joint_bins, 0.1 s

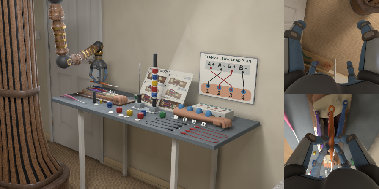R joints 31 2 -23 104 1 -105 58, 542 -302 131, 1 0 -100, 42 -91 0, 27, tips 0 -24 178, 23 0 178, 1 23 178, -23 -1 178. L joints -67 -29 87 111 35 -102 42, 463 520 199, 9 -7 -99, -64 -77 -1, 195, tips 0 110 179, 110 0 179, 0 -110 179, -110 0 179. Torso joints 591. Base. Camera -1962 -1677 706, 90 36 -23, 37 -93 1

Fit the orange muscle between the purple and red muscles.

128 124 129 127 126 133 127 16 128 128 128 128 128 128 128 128 128 128 128 128 128 128 128 128 128 128 128 255 128 128 128 128 128 128 128 128 128 128 128 128 128 128 128 128
